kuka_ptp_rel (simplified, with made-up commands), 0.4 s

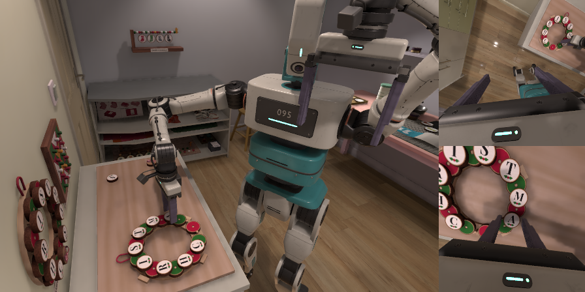R joints 69 56 -82 108 76 -85 77, 428 -263 61, 0 0 -100, -42 -91 0, 57. L joints 160 24 -130 74 -32 107 -144, 395 195 536, 0 0 -100, 0 -100 0, 128. Torso joints 396. Base. Camera 905 262 745, -72 -49 -49, -57 82 4

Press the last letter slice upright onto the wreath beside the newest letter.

R: PTP_REL {A1 2.83, A2 7.62, A3 -0.30, A4 0.88, A5 3.52, A6 0.29, A7 -18.56}
L: PTP_REL {A1 -0.02, A2 -0.05, A3 0.01, A4 -0.07, A5 0.01, A6 0.03, A7 0.00}
